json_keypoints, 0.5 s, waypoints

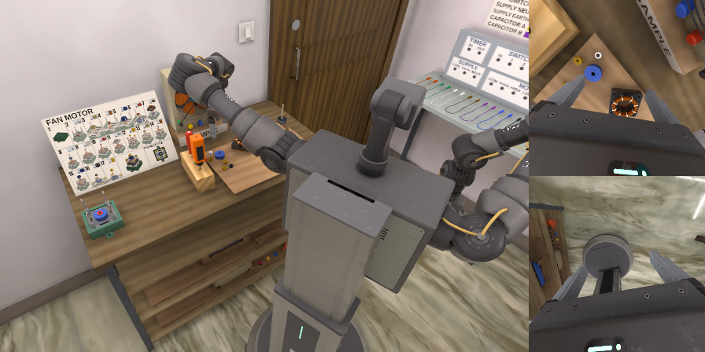R 342 -180 915, 0 0 -100, 0 -100 0, 110. L 284 706 943, 0 0 -100, 95 30 0, 106. Base. Camera -587 -133 1762, 61 42 -67, 58 -81 2
{"right": {"points": [341.5, -179.9, 1034.5, 341.7, -114.7, 914.6, 341.7, -244.7, 914.5]}, "left": {"points": [283.9, 705.9, 1062.8, 344.2, 725.1, 942.8, 223.5, 687.6, 942.7]}, "base": [0.0, 0.0, 0.000]}

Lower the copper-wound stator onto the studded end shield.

{"right": {"points": [341.7, -180.2, 1034.4, 341.9, -114.9, 914.5, 341.9, -244.9, 914.2]}, "left": {"points": [353.1, 635.3, 1025.0, 412.2, 658.3, 905.1, 295.1, 611.0, 904.8]}, "base": [0.1, 0.0, 0.000]}
